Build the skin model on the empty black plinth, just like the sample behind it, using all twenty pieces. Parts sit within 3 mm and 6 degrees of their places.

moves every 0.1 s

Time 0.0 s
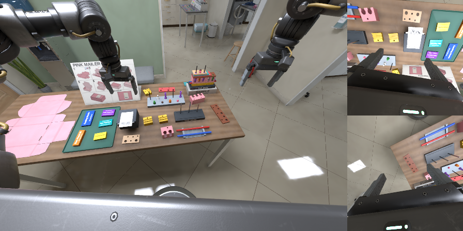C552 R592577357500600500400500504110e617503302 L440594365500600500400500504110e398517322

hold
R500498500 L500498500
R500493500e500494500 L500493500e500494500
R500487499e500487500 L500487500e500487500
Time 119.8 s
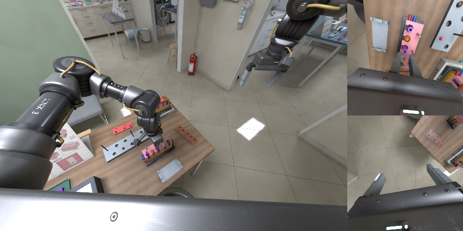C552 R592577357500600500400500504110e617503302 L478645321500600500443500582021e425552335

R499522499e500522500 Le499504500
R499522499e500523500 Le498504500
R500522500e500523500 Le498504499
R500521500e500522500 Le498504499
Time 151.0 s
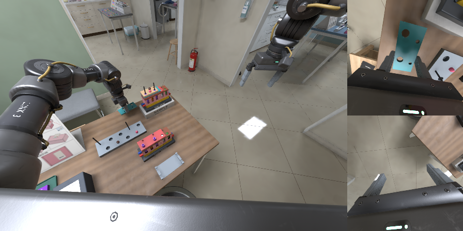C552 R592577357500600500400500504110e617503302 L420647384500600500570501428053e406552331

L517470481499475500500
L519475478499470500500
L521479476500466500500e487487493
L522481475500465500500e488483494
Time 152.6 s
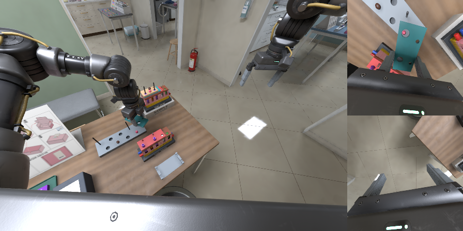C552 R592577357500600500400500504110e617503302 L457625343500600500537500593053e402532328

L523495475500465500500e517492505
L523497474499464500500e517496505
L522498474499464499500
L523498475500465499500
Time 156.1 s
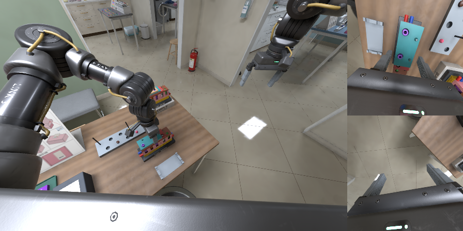C552 R592577357500600500400500504110e617503302 L475629323500600500443500582068e422531333

L500487500
hold
hold
hold
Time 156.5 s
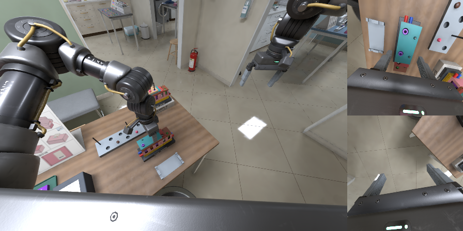C552 R592577357500600500400500504110e617503302 L475624323500600500443500582068e421528333

R500499500
R500497500
R500495499e500495500 Le502497501
R500492499e501492500 L500501500e503497502
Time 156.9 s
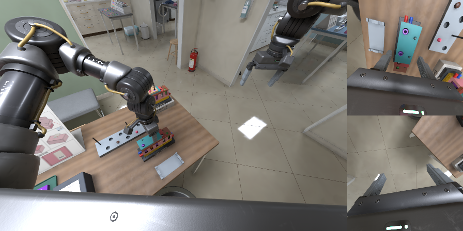C552 R592576357500600500400500504110e617503302 L475625323500600500443500582068e421529333

R500490500e501489500 Le503497502
R500488500e500488500 Le502499503
R499485500e500485500 Le502498503
R499483500e500483500 Le502498503
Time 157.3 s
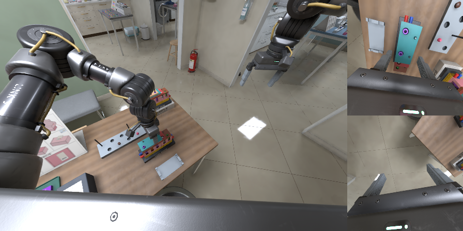C552 R592577357500600500400500504110e617503302 L475631323500600500443500582068e422533334

R500482500e500482500 Le502498503
R500480500e500480500 Le502497502
R500479500e500479500 Le502497502
R500478499e500479500 Le502497502
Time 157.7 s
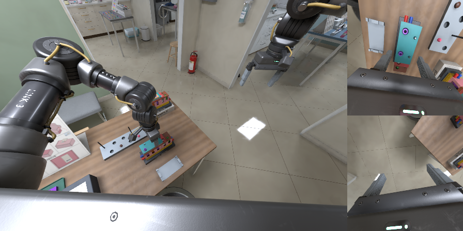C552 R592577358500600500400500504110e617503302 L475639323500600500443500582068e423540335

R500478499e500479500 Le502497502
R500477500e500478500 Le502496501
R500477500e500477500 Le502496501
R500478500e500477500 L500500499e502496500
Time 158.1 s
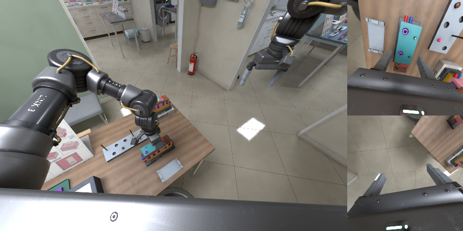C552 R592576357500600500400500504110e617503302 L475648323500600500443500582068e424548335

R500479500e500478500 Le502496500
R500479500e500479500 Le502496500
R500481500e500481500 Le501496499
R500483500e500482500 Le501496499
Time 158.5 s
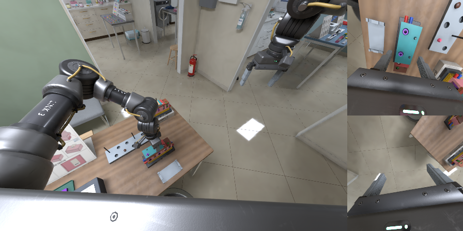C552 R592576358500600500400500504110e617503302 L475657323500600500443500582068e425555335

R500485499e500484500 Le501497499
R499486499e500487500 Le501497499
R500489500e500489500 L500499500e500497499
R500491500e500491500 Le500497499
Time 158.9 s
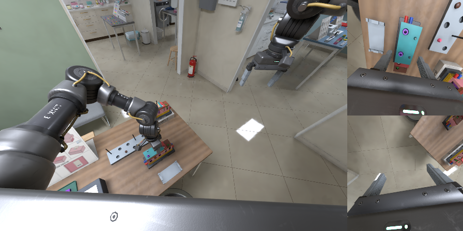C552 R592577357500600500400500504110e617503302 L475663323500600500443500582068e426560335

R500494500e500494500 L500499500
R500497500
R500498500
hold
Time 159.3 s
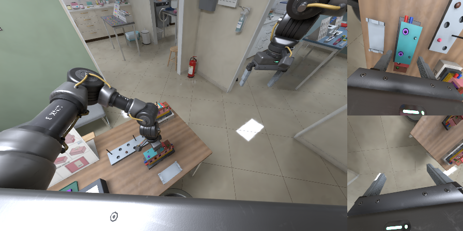C552 R592577358500600500400500504110e617503302 L475664323500600500443500582068e426561335

hold
hold
L497499495
L492498489
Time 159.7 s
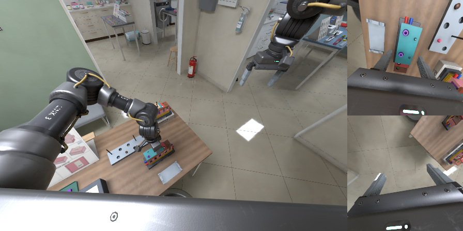C552 R592576357500600500400500504110e617503302 L474664321500600500443500582068e425561335

L485499479
L478499470500500500497
L472501460
L468502456500501500500
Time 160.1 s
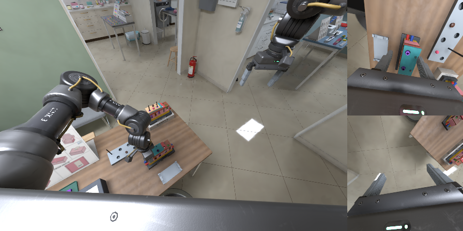C552 R592576358500600500400500504110e617503302 L464664308500600500443500582065e419563333

L466504453
L466506452e476527488
L467509453500501500500
L467510454
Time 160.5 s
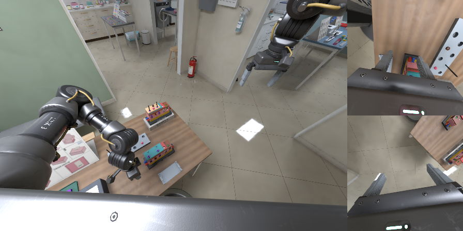C552 R592577357500600500400500504110e617503302 L450667288500600500444500583065e409574328

L467510454500501500497
L467510453
L467510453
L467510454499501501500
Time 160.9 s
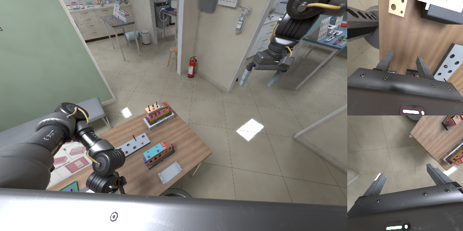C552 R592577357500600500400500504110e617503302 L436672269500600500445500583062e400587320

L470509458
L475508462500501500500
L479507467e422516422
L483505476e423505414
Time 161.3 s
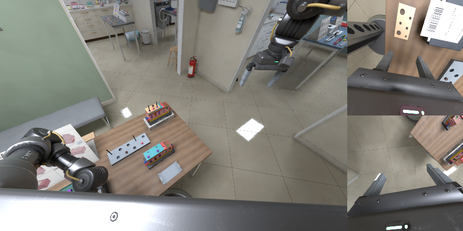C552 R592577357500600500400500504110e617503302 L426675253500600499446500584062e378598297

L487504483500500500500e439496419
R500500499 L492503487500500499500e453491423
L493502489e460485424
L494502489e468481428
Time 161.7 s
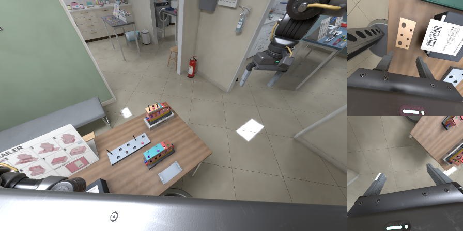C552 R592577357500600500400500504110e617503302 L421677247499600499446501584062e358594266

L493503489e476479435
L491508490501501499500
L490514490
L490519491
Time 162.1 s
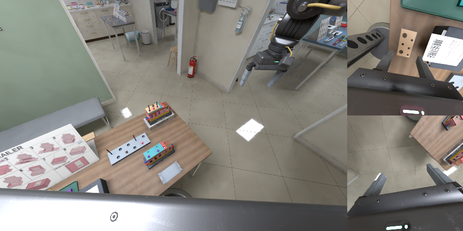C551 R592577357500600500400500504110e618503303 L417682241499600498447501585062e351587243

L495525496502500499500
L499527500
L501523501
L501516501
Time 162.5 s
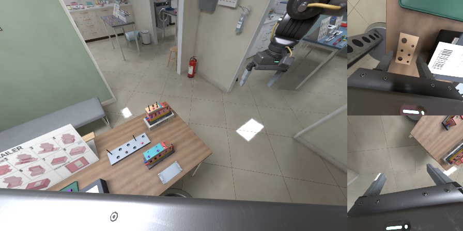C552 R592577357500600500400500504110e617503302 L416692240500600500447500585062e352591237

L501510501
hold
L501501500
hold
hold
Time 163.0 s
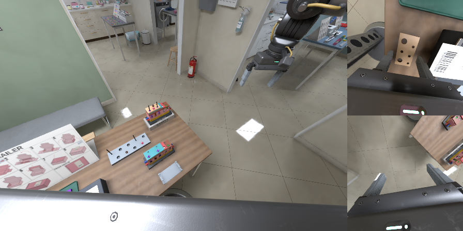C552 R592577357500600500400500504110e617503302 L416693240500600500447500585062e353592237

L500505500
L500511500
L500516500
L500518500
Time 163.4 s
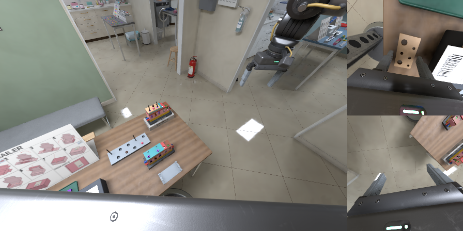C552 R592577357500600500400500504110e617503302 L416697240500600500447500585062e354595236

L500514500
L500508500
hold
hold
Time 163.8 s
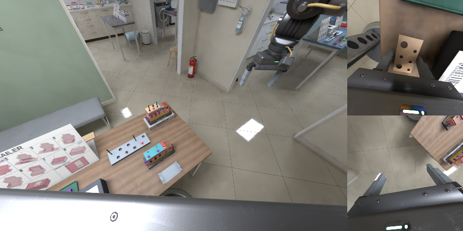C552 R592577357500600500400500504110e617503302 L416702240500600500447500585062e356597236

hold
L500500500500500500481
hold
hold
hold
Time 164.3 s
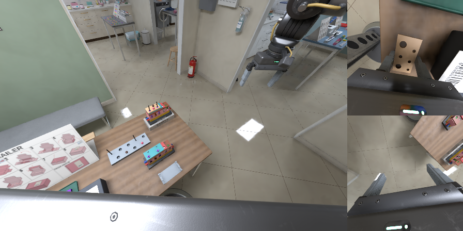C552 R592577357500600500400500504110e617503302 L416702240500600500447500585053e356597236

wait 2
L500496500
L500491500
L499483499
L500476500
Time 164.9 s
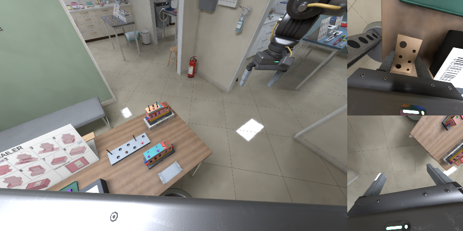C552 R592577357500600500400500504110e617503302 L416698240500600500447500585053e355595236

L500470501
L500466502
L501466507
L503468514
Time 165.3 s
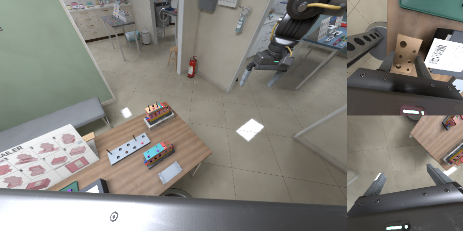C552 R592577357500600500400500504110e617503302 L416684242500600500447500585053e351587239

L503476522
L503484526499499500500
L502488529
L501490535
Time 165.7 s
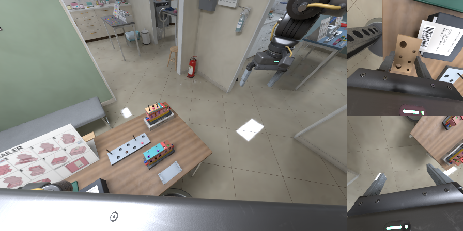C552 R592577357500600500400500504110e617503302 L418676252501600501446500584053e352588256

L502492541
L505493547e523503561
L509492551500499501500e524492563
L515491552500499501500e527485566
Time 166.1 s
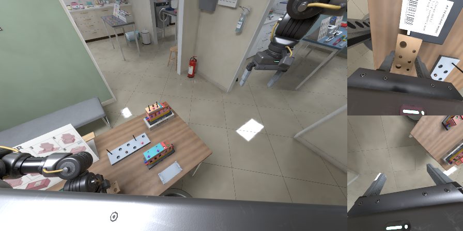C552 R592576357500600500400500504110e617503302 L421672271501600500445500584053e360588280

L520490552e531479564
L524489549499499501500e535475562
L529489546e539472559
L534489542e542475552
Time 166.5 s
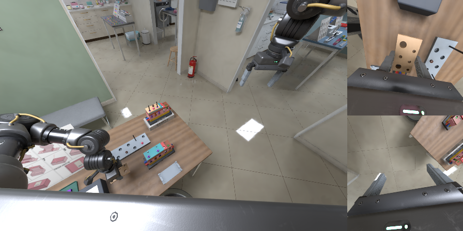C552 R592577357500600500400500504110e617503302 L430668291500600500444500583053e374579306

L538489539500499500500e543480544
L541491536e547481540
L543493533e549483535
L546495530
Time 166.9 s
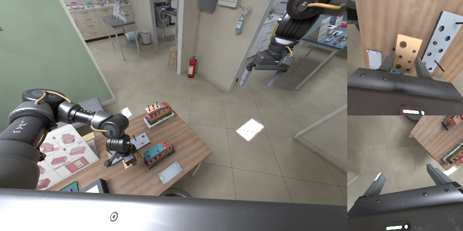C552 R592577357500600500400500504110e617503302 L445664305500600500444500583053e394570323

L547497527501499500500
L543500523
L537503519
L526505513500500499500
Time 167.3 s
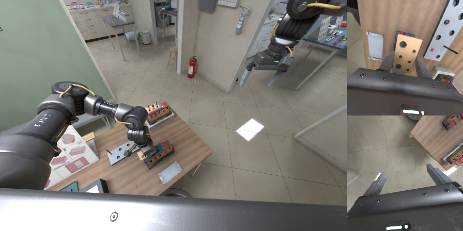C552 R592577357500600500400500504110e617503302 L465664317499600500443500582053e412570330

L515506508
L506505503
L502503501
L500501500
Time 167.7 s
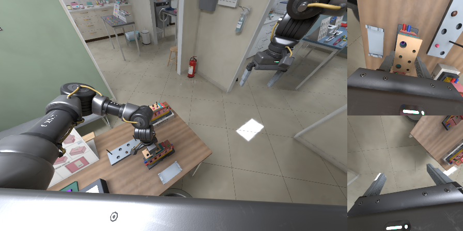C552 R592577357500600500400500504110e617503302 L469666319500600500443500582053e415572331

hold
hold
hold
L500502499
L500503499
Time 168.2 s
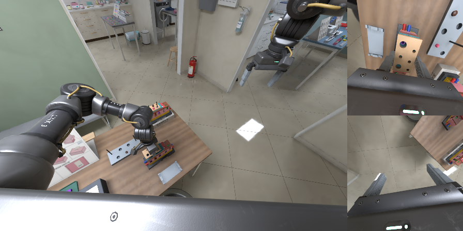C552 R592577357500600500400500504110e617503302 L469666319500600500443500582053e415572330

L500505499
L500506500
L500507500
L500507500
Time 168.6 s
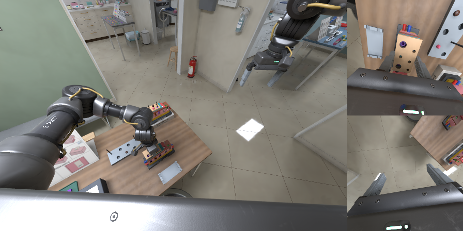C552 R592577357500600500400500504110e617503302 L469669319500600500443500582053e415574330

L500506499
L500504500
L500502500
hold
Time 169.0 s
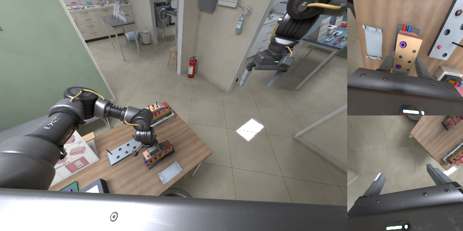C552 R592577357500600500400500504110e617503302 L469671319500600500443500582053e416576330

hold
L500500500500500500515
hold
hold
hold
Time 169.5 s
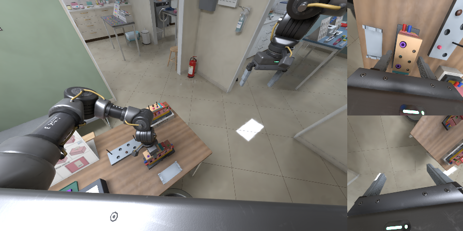C552 R592577357500600500400500504110e617503302 L469671319500600500443500582068e416576330

hold
hold
L500496499
L499492499500500500496
L493487501
